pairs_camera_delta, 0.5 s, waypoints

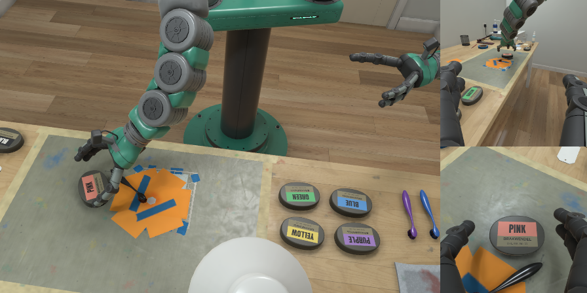R -284 70 815, -72 61 33, -42 -76 49, 106, tips 0 -61 145, 12 59 147, -12 65 147. L 342 -157 842, -98 18 -12, -22 -75 62, 126, tips 0 75 145, 12 -74 147, -12 -74 147. Camera 747, 5 -64 -77

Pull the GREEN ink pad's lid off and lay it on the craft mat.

R: position x=+36 y=-10 z=-7 rotation rx=+2.9 ry=-7.2 rz=-6.8 grip=-26 thumb thumb_x=+0 thumb_y=+12 thumb_z=+0 index index_x=+0 index_y=-12 index_z=+0 middle middle_x=+0 middle_y=-16 middle_z=+0 | L: position x=-27 y=+21 z=+10 rotation rx=+3.9 ry=+0.3 rz=-12.7 grip=-22 thumb thumb_x=+0 thumb_y=-13 thumb_z=+2 index index_x=+0 index_y=+13 index_z=+1 middle middle_x=+0 middle_y=+13 middle_z=+1
